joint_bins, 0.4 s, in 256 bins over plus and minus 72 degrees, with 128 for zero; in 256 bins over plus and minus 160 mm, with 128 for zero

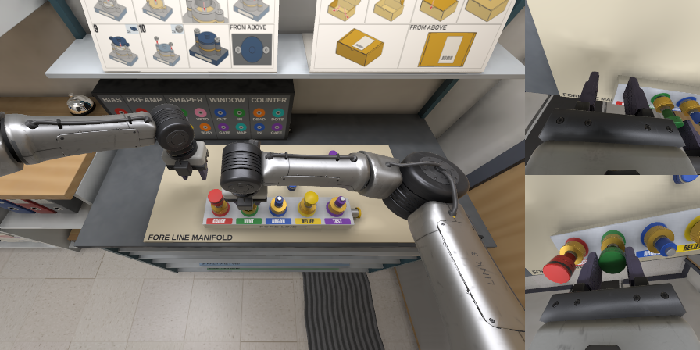R joints 80 13 -85 105 73 -96 91, 455 37 123, 14 0 -99, 0 -100 0, 39. L joints 107 36 -121 100 101 -68 58, 536 189 114, 0 0 -100, 0 -100 0, 41. Torso joints 289. Base. Head 0 59. Camera 229 0 603, 52 0 -85, 0 -100 0

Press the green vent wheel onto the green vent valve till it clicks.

127 128 127 128 127 128 128 0 128 128 128 128 128 128 128 112 128 128 128 128 128 128
